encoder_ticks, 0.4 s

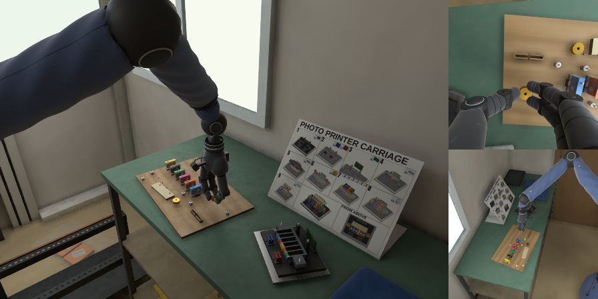R joints 41 129 -81 103 -52 21 68, 142 -947 73, 0 0 -100, 99 11 1, 10, tips 0 -17 174, 15 16 177, -15 17 177. Torso joints 626. Base. Camera -691 -567 736, 79 -39 -47, -45 -89 -1
2513,3515,1128,3222,1458,2283,2822,10,0,-17,174,15,16,177,-15,17,177,626,0,0,2048

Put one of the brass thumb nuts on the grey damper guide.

2448,3545,1111,3195,1526,2342,2456,0,0,0,167,15,3,172,-15,2,171,626,0,0,2048
